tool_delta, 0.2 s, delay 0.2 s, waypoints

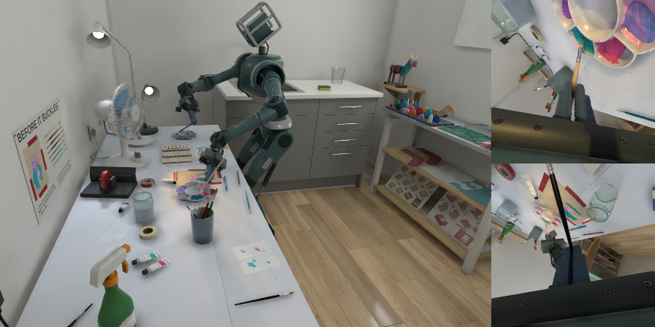R -245 480 1541, 32 63 -71, 48 53 69, 3. L -131 596 1141, -13 48 -86, 79 58 20, 7. Base. Camera 685, 1 42 91, 100 -3 0

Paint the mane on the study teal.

R500501501499500500497 L504504503500500500493 B500500500
